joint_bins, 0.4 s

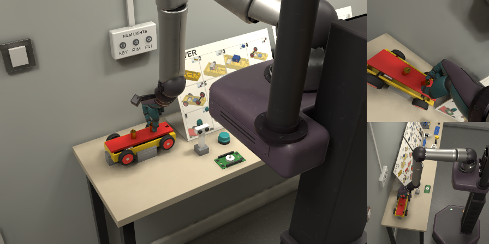R joints -18 78 -4 97 15 -30 3, 538 114 90, 0 0 -100, 100 0 0, 10, tips 16 30 125, 15 64 125, 7 45 70, -10 42 62, -22 41 55. Torso joints 935. Base. Camera -474 589 884, 71 -41 -57, -51 -86 -1

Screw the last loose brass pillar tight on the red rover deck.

128 128 128 128 128 128 128 8 116 134 128 140 123 128 128 128 128 128 128 128 128 128 128 128 128 128 128
